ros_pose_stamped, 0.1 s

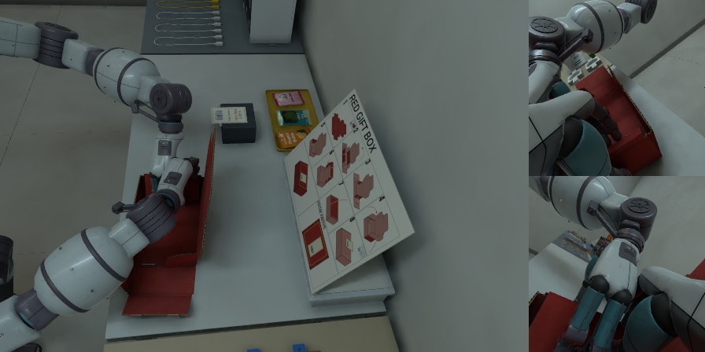R 736 56 85, 20 45 -87, 33 81 49, 31, tips 21 33 153, 30 84 154, 6 84 155. L 677 76 49, 0 0 -100, 12 99 0, 45, tips 22 -26 153, 30 -91 154, 6 -91 154. Base. Camera 799 -627 953, 14 62 -77, 99 -13 8
right_pose: {position: {x: 0.7358, y: 0.0562, z: 0.0853}, orientation: {x: 0.188, y: 0.949, z: 0.248, w: 0.054}}
right_gripper: {position: 0.0306}
right_thumb: {thumb_x: 0.0214, thumb_y: 0.0325, thumb_z: 0.1532}
right_index: {index_x: 0.0296, index_y: 0.0836, index_z: 0.1544}
right_middle: {middle_x: 0.0062, middle_y: 0.0836, middle_z: 0.1550}
left_pose: {position: {x: 0.6766, y: 0.0761, z: 0.0493}, orientation: {x: -0.059, y: -0.998, z: 0.000, w: 0.002}}
left_gripper: {position: 0.0447}
left_thumb: {thumb_x: 0.0218, thumb_y: -0.0257, thumb_z: 0.1531}
left_index: {index_x: 0.0298, index_y: -0.0906, index_z: 0.1545}
left_middle: {middle_x: 0.0060, middle_y: -0.0910, middle_z: 0.1542}
base: {forward: 0.0000, left: 0.0000, turn_left: 0.000}

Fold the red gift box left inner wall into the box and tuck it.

right_pose: {position: {x: 0.7362, y: 0.0508, z: 0.0721}, orientation: {x: 0.193, y: 0.952, z: 0.235, w: 0.045}}
right_gripper: {position: 0.0228}
right_thumb: {thumb_x: 0.0219, thumb_y: 0.0326, thumb_z: 0.1533}
right_index: {index_x: 0.0304, index_y: 0.0836, index_z: 0.1543}
right_middle: {middle_x: 0.0063, middle_y: 0.0706, middle_z: 0.1503}
left_pose: {position: {x: 0.6782, y: 0.0759, z: 0.0483}, orientation: {x: -0.059, y: -0.998, z: 0.000, w: 0.003}}
left_gripper: {position: 0.0439}
left_thumb: {thumb_x: 0.0221, thumb_y: -0.0259, thumb_z: 0.1531}
left_index: {index_x: 0.0293, index_y: -0.0896, index_z: 0.1544}
left_middle: {middle_x: 0.0063, middle_y: -0.0906, middle_z: 0.1550}
